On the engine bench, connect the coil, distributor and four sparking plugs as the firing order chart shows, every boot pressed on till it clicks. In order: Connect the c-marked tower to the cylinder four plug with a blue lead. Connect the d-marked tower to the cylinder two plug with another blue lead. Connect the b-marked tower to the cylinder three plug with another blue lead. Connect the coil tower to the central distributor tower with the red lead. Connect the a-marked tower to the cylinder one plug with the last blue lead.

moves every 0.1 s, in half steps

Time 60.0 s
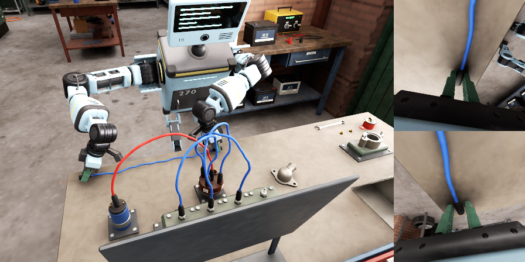C537 R391676410451586485530500405027e374616481 L522676451530595509471500596016e561601493

hold
hold
hold
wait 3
R502492501503500490500 L501492498497500510500
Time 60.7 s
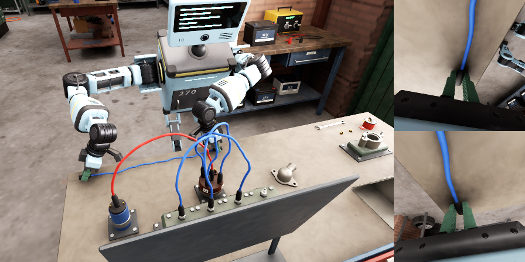C537 R391676410451586485530500405016e374616481 L522676450530595509471500596016e561601493

R504476501507500477500 L499478498494500521500
R513456504512500460500 L498458499489500536500
R527444508516502446500 L499446502485500550500
R544438513518502439500e495484511 L504440501482500559500
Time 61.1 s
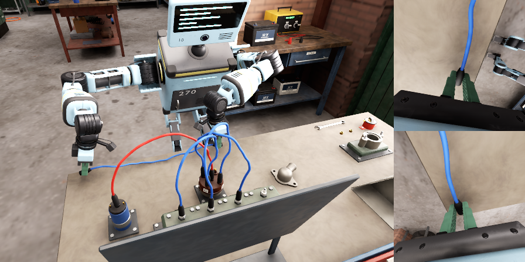C537 R394668411477597493529500404016e371615484 L522668450505600501471501596016e577597498

R561438518520500433500 L506440500482500566500
R580444520520502433500 L511446497481498565500
R596452520518506432500 L518450489479494565500e616542558
R608462516514516439500 L528458471478486558500e595548553
